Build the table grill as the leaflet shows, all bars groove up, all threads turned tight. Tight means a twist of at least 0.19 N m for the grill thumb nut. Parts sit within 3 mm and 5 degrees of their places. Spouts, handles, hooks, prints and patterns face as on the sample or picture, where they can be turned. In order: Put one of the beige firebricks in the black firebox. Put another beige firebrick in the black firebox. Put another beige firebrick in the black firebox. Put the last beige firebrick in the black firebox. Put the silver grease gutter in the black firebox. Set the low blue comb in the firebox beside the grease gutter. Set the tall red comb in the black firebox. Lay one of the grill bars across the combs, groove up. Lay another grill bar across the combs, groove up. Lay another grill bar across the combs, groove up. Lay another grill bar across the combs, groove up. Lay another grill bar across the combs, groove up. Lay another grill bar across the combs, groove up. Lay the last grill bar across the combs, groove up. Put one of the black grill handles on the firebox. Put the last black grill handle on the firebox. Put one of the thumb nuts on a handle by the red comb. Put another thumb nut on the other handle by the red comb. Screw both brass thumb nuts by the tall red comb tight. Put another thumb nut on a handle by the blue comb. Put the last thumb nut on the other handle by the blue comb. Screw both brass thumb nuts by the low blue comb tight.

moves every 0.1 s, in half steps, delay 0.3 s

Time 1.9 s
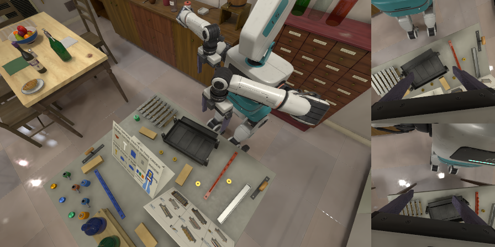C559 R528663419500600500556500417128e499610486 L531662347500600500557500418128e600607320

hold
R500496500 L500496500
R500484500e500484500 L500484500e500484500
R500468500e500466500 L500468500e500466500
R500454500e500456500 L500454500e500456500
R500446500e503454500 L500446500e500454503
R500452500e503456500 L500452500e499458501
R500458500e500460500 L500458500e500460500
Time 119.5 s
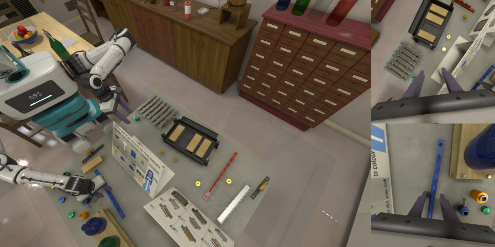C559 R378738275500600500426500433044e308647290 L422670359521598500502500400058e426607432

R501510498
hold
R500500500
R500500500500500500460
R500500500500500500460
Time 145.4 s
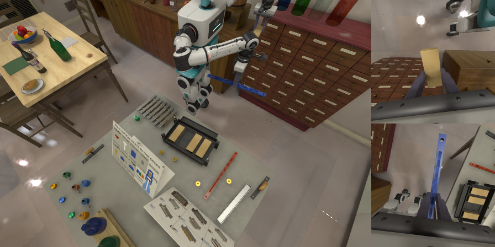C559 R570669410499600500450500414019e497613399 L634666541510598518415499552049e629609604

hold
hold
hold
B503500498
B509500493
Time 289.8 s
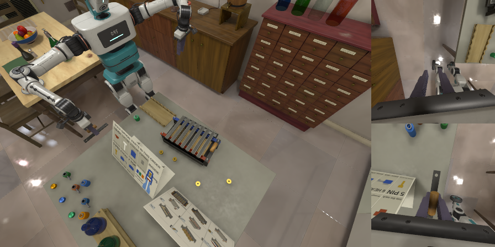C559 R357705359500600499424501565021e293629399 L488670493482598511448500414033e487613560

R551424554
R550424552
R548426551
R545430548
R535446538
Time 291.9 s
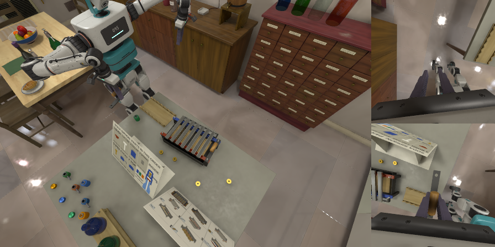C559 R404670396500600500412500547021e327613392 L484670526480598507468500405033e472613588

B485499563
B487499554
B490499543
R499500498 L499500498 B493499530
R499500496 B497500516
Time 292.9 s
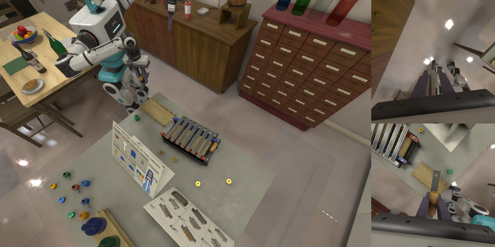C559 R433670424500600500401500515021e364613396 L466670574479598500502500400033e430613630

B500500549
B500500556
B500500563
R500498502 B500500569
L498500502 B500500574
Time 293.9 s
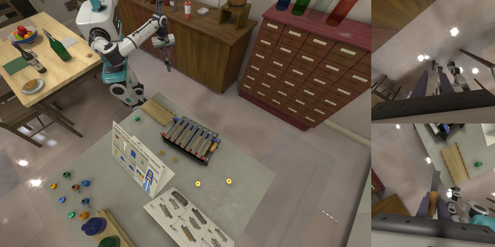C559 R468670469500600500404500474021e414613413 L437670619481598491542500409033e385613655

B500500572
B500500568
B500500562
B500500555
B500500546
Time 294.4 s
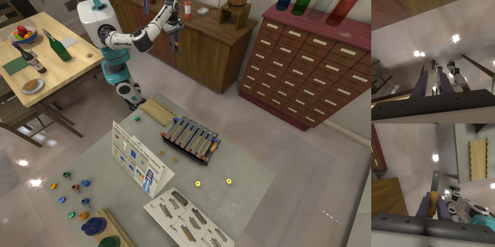C559 R480670507500600500415500447021e444613438 L407670642485598486567500425033e347613662

L501500498 B500500537
R501500498 L503500500 B500500528
B500500518
R501498496 L503500500
R500498497 B503500498
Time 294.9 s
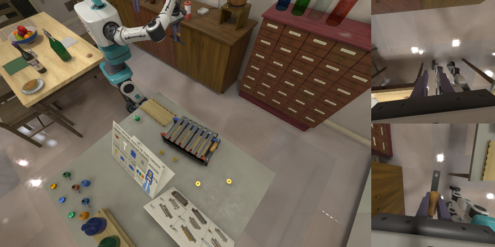C559 R482669532500600500426500433021e460613460 L386670652487598484579500439033e321613659

B508500491
B515500484
B521500477
R501500498 L503500500 B527499470
B532499463
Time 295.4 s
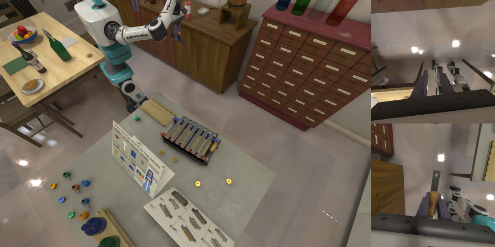C559 R484669534500600500426500432021e462614463 L387670653488598484579500439033e320613660

B538499457
B544498451
R502500501 B549497446
B553497441
B556497436
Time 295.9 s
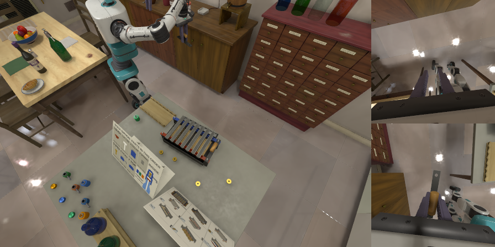C559 R497669525500600500418500443021e466614457 L417670656485598486570500429033e349613671

L501500498 B560496431
R501500498 B564496428
B567495425
B569495422
B570495420
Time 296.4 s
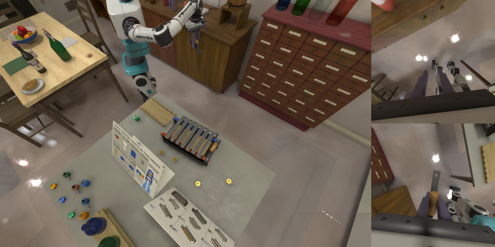C559 R517669505500600500407500464021e471614447 L472670651482598489551500414033e406613682

L500500498 B571495419
B572494418
B573494418
B573495418
B572495419
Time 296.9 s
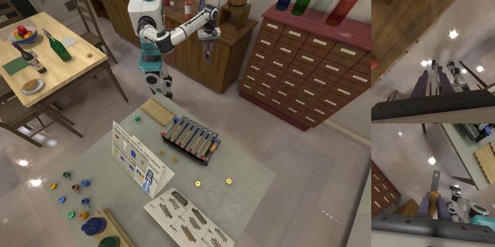C559 R535669474500600500400500494021e474614433 L535670627480598495523500403033e481613676

R498498500 B570495421
B567495424
B565495426
B562496429
B559497433
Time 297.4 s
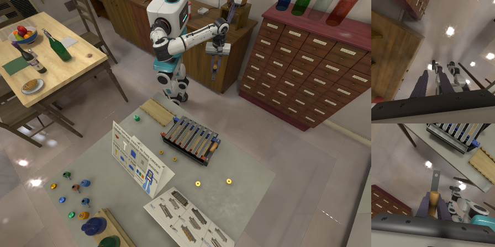C559 R543669438500600500403500524021e472614418 L590670584479598502493500400033e554613647

B555497438
B551497443
B546498448
B541498454
R501498502 L500500503 B536499460
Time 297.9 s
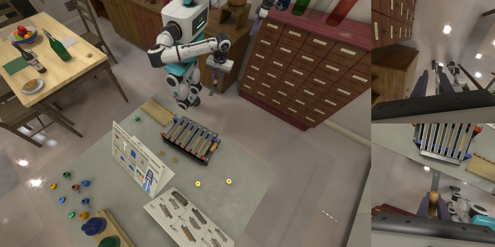C559 R541669408500600500412500548021e467614406 L624670537480598507468500405033e606613606

B530499466
L500500503 B524499473
B518500480
R500498503 B512500487
L501498504 B505500493
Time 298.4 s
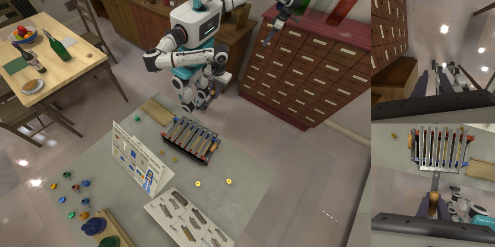C559 R536670390500600500421500561021e463614399 L638670505482598510453500412033e633613573

L500498503
hold
hold
hold
hold
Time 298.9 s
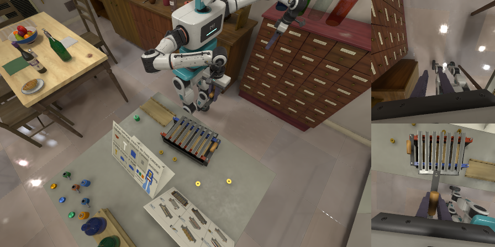C559 R535670386500600500423500564021e461614398 L640670498482598511450500413033e639613564

hold
hold
B503500499
B511500497
B522500494
B533500491
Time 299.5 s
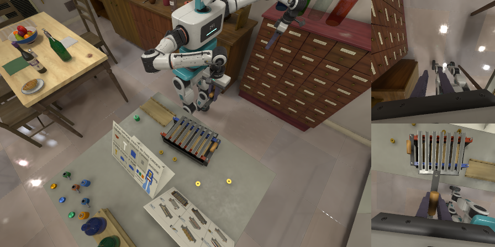C559 R535669386500600500423500564021e461614398 L640670498482598510450500413033e639613564

B542499488
B549499486
B555499484
B561499483
B565499482
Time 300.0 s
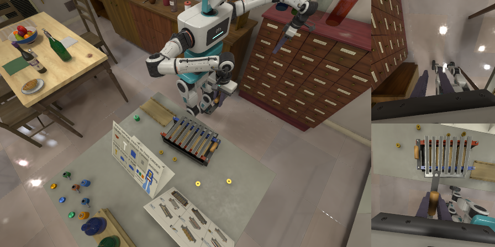C559 R542669374500600500425500566021e467614390 L651670483482598511447500415033e649613552

B567499481
B567499481
B566499481
B564499482
B560499483
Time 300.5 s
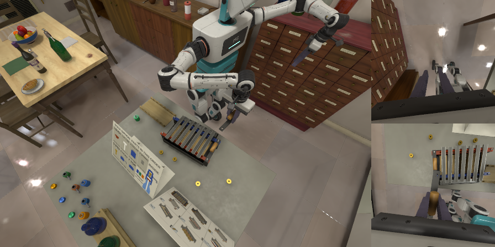C559 R556670348500600500430500571021e482614369 L672670448483598512442500419033e674613518

B553499485
B546500487
B538500490
B528500492
B518500495
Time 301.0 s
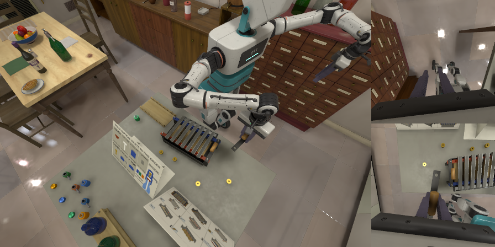C559 R567670322500600500434500576021e496614347 L690670415484598513437500423033e697613483

B508500497
B502500496
B501500491
B503500482
B505500473
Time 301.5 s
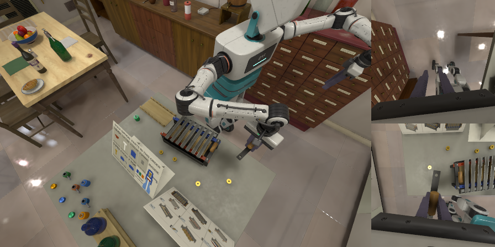C559 R571670313500600500436500577021e501614338 L695670403484598514435500424033e706613469

R498500499 L499500497 B507499466
B508499459
L498500499 B509500451
B510500444
B511500439
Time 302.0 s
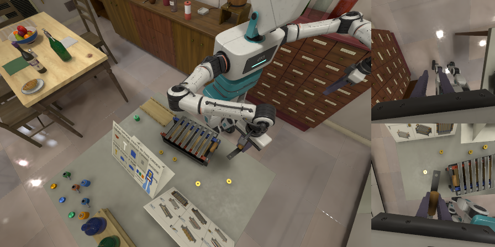C559 R559669312500600500444500583021e493614343 L691670390486598515428500430033e708613457

R498500499 B511499434
L499500497 B512499429
R497498501 B513499425
B514499422
B514499420
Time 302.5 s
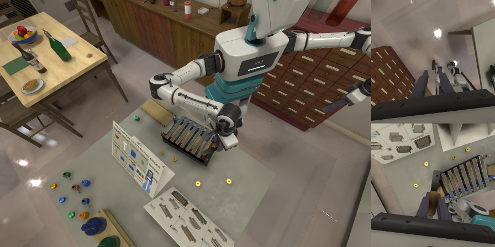C559 R531670315500600500464500593021e474614358 L677670360489598518414500448033e709613423

B514499418
B514499417
B515499418
B515499419
R500500500 B514499421
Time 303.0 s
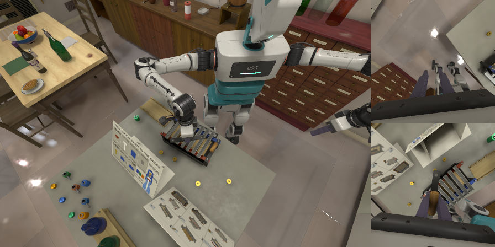C559 R495669327500600500493500600021e454614385 L649670327495598520403500477033e698613378

B513499423
B512499426
B512499431
B511499436
B510499441
